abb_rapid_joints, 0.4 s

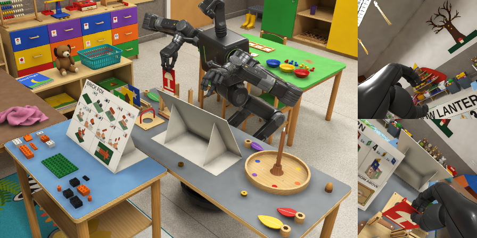R joints 122 9 -78 109 74 -95 84, 423 85 1017, 7 0 -100, 96 26 7, 0, tips 15 40 124, 24 53 125, 6 53 125, -10 43 56, -22 42 51. L joints 144 104 -108 140 24 -73 64, 442 475 1072, 67 37 -64, -56 -31 -77, 46, tips 15 -16 124, 24 -77 125, 6 -77 125, -10 -41 66, -22 -39 60. Torso joints 171. Base. Camera 1268 1744 1812, -41 -76 -51, -88 47 2
T_ROB_R: MoveAbsJ [121.9,8.9,-78.4,109.0,73.8,-94.7,84.3], vmax, fine, tool0;
T_ROB_R: g_MoveTo 0.0;
T_ROB_R: Set_thumb [15.1,39.6,124.0];
T_ROB_R: Set_index [24.3,53.4,125.4];
T_ROB_R: Set_middle [5.5,53.0,124.9];
T_ROB_R: Set_ring [-10.0,43.2,55.9];
T_ROB_R: Set_little [-21.9,41.5,50.9];
T_ROB_L: MoveAbsJ [144.1,103.9,-107.7,140.0,24.5,-72.6,64.4], vmax, fine, tool0;
T_ROB_L: g_MoveTo 46.3;
T_ROB_L: Set_thumb [15.0,-16.0,124.3];
T_ROB_L: Set_index [23.7,-77.1,125.2];
T_ROB_L: Set_middle [6.4,-77.5,125.1];
T_ROB_L: Set_ring [-9.6,-40.7,65.9];
T_ROB_L: Set_little [-21.5,-39.3,59.6];
Set_torso [170.6];
Set_base [0.0,0.0,0.0];

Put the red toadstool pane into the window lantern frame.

T_ROB_R: MoveAbsJ [121.0,10.1,-78.7,109.9,73.2,-93.7,82.8], vmax, fine, tool0;
T_ROB_R: Set_thumb [16.2,50.1,120.0];
T_ROB_R: Set_index [22.4,47.4,122.9];
T_ROB_R: Set_middle [5.2,47.3,122.0];
T_ROB_R: Set_ring [-10.2,43.2,55.6];
T_ROB_R: Set_little [-21.3,40.7,51.6];
T_ROB_L: g_MoveTo 46.0;
T_ROB_L: Set_thumb [14.8,-15.9,124.3];
T_ROB_L: Set_index [24.1,-77.8,125.2];
T_ROB_L: Set_middle [6.4,-78.2,125.0];
T_ROB_L: Set_ring [-9.6,-40.7,66.0];
T_ROB_L: Set_little [-21.4,-39.0,59.3];
Set_base [0.0,0.2,0.0];
